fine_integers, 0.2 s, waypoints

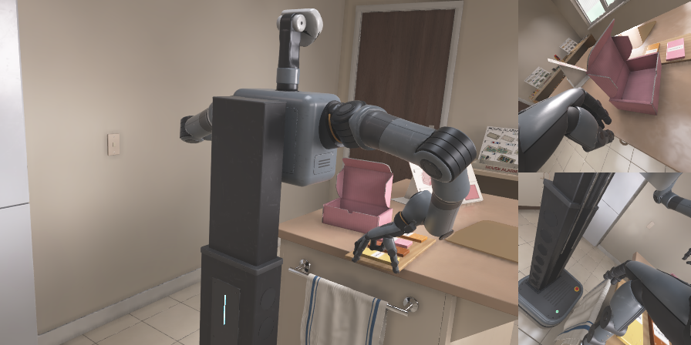R 181 -259 28, 0 3 -100, -11 99 3, 96, tips 17 -13 122, 29 106 123, 6 108 125, -13 40 67. L 479 195 155, -1 0 -100, -81 59 1, 10, tips 17 -34 124, 25 -61 125, 6 -60 125, -13 -40 66. Base. Camera -1009 -811 557, 74 63 -22, 65 -75 5
18075,-25946,2793,-1677,31343,452,9600,1735,-1346,12156,2908,10620,12340,560,10759,12457,-1311,4028,6667,47853,19500,15524,14182,-27924,-64,1015,1712,-3373,12358,2472,-6054,12463,560,-6022,12468,-1312,-4030,6631,0,0,0

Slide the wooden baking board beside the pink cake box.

18374,-23255,1940,-2188,31358,465,9600,1793,-1395,12125,2923,10541,12362,560,10671,12389,-1327,4022,6591,47897,19478,15493,14178,-27918,-69,995,1740,-3352,12360,2463,-6058,12461,560,-5985,12458,-1333,-4027,6641,-3,-1,4
